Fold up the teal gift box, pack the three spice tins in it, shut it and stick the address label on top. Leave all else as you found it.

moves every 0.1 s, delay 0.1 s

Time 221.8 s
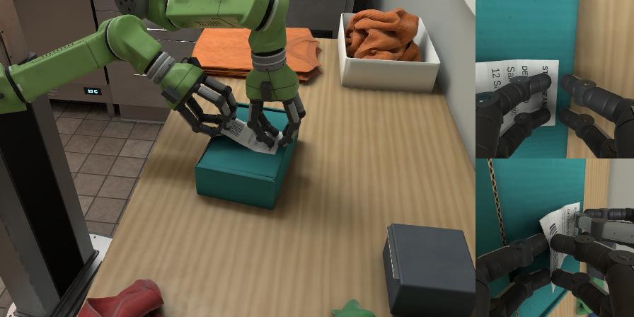C538 R495628440578558477556419484000t519489642i518503640m482503641r482490643e380599417 L520631433515599495595485472007t518512646i518489646m482489647r482511646e452580485

R496497502t499500501i500498501m500496499r500506498
R490498503t500497502i500502502m500500501r500502500
R485498504t500496502i500505503m500503502r500499501
R480497505t500496501i500506502m500503502r500498500 Li500497502
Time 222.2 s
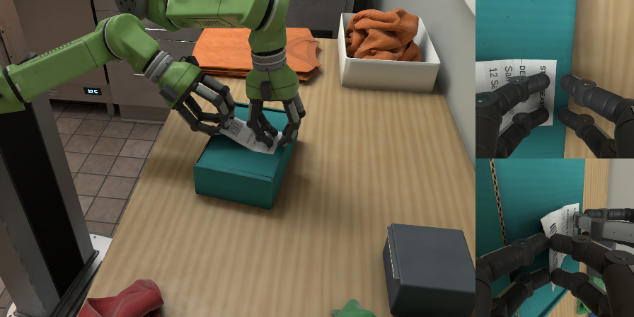C538 R494628441578558477556419484000t518487645i518503642m482503642r482490645e379599417 L520631433515599495595485472009t518512646i518487647m482486647r482511646e452580485

R474494503501500501500t500497501i500506502m500505502r500498500 Li500498502m500499501
R468491499501499503500t500497501i500505502m500505502r500498500
R474492493501496505500t500498501i500509503m500511503r500494502 Li500498501m500499501
R488495486500491508500t500497500i500510502m500511502r500492502 Lm500499501
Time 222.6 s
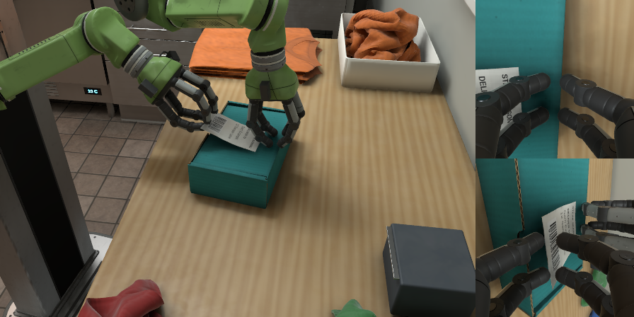C538 R483625441577560479558420484011t518483646i518510645m482509645r482487645e373597412 L519631433515599495595485472007t518512646i518488647m482487647r482511646e452580485

R501497481500487509500t500498500r500492502 Lm500499501
R508498480500484509500i500504500r500494501
R510498480500483509500
R511498479500483509500 Lm500499501
